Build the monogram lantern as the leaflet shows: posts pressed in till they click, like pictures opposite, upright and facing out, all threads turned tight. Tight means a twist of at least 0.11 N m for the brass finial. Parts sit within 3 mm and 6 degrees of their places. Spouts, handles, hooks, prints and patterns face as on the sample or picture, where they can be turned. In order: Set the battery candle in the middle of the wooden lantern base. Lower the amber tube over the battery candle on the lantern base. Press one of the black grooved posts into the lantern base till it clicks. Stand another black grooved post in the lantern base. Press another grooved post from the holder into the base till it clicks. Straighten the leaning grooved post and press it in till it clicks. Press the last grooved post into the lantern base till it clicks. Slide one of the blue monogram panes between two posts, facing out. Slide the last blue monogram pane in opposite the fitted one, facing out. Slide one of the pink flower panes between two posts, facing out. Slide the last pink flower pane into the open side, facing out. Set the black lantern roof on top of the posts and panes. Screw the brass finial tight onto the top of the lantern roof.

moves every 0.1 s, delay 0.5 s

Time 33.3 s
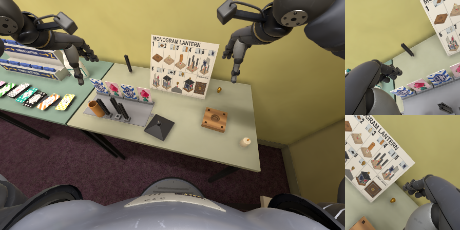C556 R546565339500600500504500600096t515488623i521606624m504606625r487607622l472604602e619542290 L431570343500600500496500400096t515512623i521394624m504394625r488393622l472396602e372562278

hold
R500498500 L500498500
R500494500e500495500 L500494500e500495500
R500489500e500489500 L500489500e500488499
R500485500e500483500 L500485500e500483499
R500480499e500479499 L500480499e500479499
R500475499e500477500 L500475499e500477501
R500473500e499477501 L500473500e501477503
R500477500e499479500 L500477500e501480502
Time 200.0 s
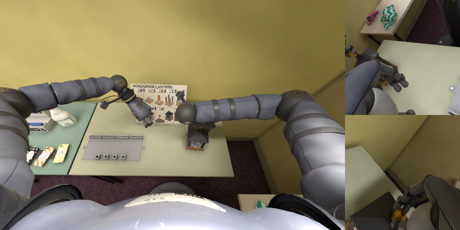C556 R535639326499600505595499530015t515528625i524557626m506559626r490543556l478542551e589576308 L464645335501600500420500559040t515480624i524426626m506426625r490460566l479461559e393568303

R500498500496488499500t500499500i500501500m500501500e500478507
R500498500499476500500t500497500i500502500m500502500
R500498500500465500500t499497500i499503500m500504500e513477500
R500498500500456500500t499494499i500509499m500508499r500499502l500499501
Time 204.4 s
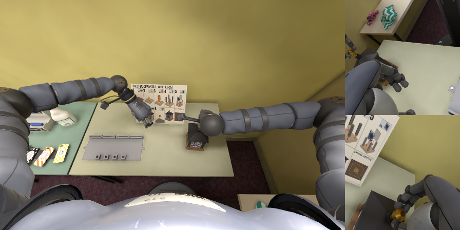C556 R535638326500600500536500593015t515529624i524559625m506560625r491541557l479541552e607572298 L464645335501600500420500559040t515480624i524426626m506426625r490460566l479461559e393568303

R501502499499517499500
hold
R500502499499501500500
hold
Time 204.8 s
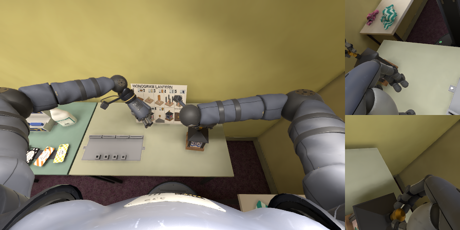C556 R535638326500600500588500547015t514529624i524558625m506560625r490542556l478542551e592575307 L464645335501600500420500559040t515480624i524426626m506426625r490460566l479461559e393568303

Rt501508498i499496499m500496499
Rt500503500i500499500m500499500e499494502
R500501500500497500500t500499500i500501500m500501500e498487504
R500500500500486500500t500498500i500502500m500502500e501482504
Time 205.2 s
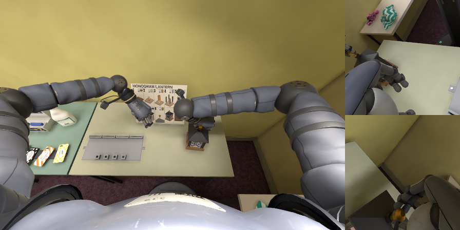C556 R535638326501600500596500527015t514529624i524558625m506560625r490543556l478542551e586570311 L464645335501600500420500559040t515480624i524426626m506426625r490460566l479461559e393568303

R500500500499473500500t500497500i500503500m500503500
R500499500499460500500t500496500i500504500m500504500e515478498
R500498500500451501500i500507500m500506500r500500503l500499501
R500498500500448501500t501500500r500499504l500498505
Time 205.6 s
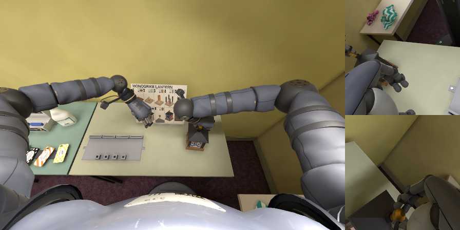C556 R535638326500600500596500527017t514528624i524559625m506560626r490543556l478542551e586570311 L463645335501600500420500559040t515480624i524426626m506426625r490460566l479461559e393568303

R499499500500448500500r500498507l500499504
R499500500500448500500t501502500r500499504
R499500499499447501500r500501503l501500502e544491469
R499500499499447501500r500500502e545499464
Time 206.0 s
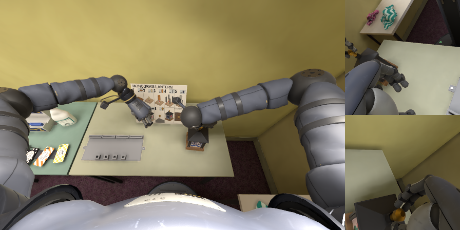C556 R535638326500600500566500575026t514524624i524564625m506565626r490543557l478541552e592559310 L464645335501600500420500559040t515480624i524426626m506426625r490460566l479461559e393568303

R500500500500449501500r500500502l500500502
R501499500501457501500l500500502e521491479
R500499501500467501500r500499501e513493486
R499500501500481501500r500499501
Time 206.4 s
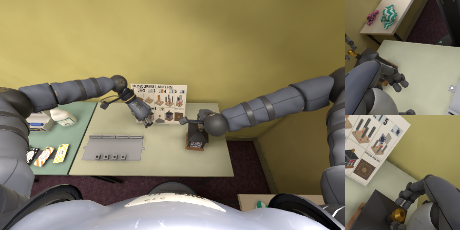C557 R534638326501600499491501600028t515525624i524568625m506568626r490541563l478540556e608552301 L464646335501600500420500559040t515480624i524426626m506426625r490460566l479461559e393568303

Rr500499501l500499501
hold
hold
R501499501t500504500i500496500m500495500l501500500e503503497
